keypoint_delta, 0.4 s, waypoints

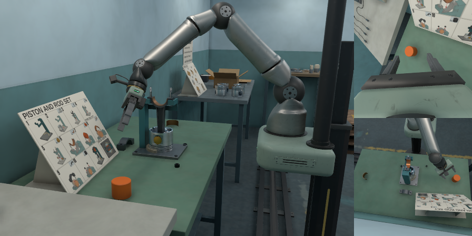R -178 288 1072, -25 78 -58, -33 49 81, 75. Camera 1269, 0 24 97, 100 -1 0

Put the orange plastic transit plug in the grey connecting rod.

R509567398543564559469492535
